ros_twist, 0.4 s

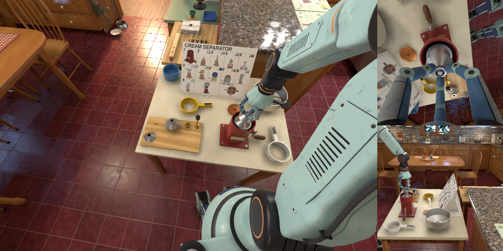R 349 -111 246, -1 4 -100, -41 91 4, 21, tips 0 -18 146, 15 9 146, -16 10 146. Base. Camera 36 200 795, 47 -7 -88, -15 -99 0

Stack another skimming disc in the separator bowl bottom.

twist: {linear: {x: 0.001, y: 0.000, z: -0.080}, angular: {x: 0.00, y: 0.00, z: 0.00}}
gripper: {position: 0.007}
thumb: {thumb_x: 0.000, thumb_y: 0.000, thumb_z: 0.000}
index: {index_x: 0.000, index_y: 0.000, index_z: 0.000}
middle: {middle_x: 0.000, middle_y: 0.000, middle_z: 0.000}
cmd_vel: {linear: {x: 0.000, y: 0.000}, angular: {z: 0.000}}
